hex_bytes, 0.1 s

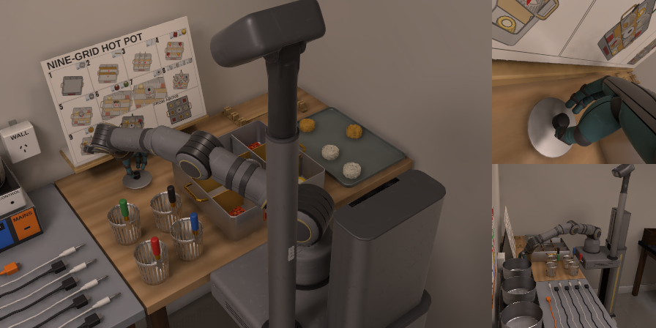R -347 1068 1326, 0 100 0, 41 0 91, 30, tips 13 18 105, 20 60 105, 5 61 105. Base. Camera 1109, -2 62 78, 100 3 0

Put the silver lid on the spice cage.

8037FF80A800800800BD68018198008007E88008047E9800800800800
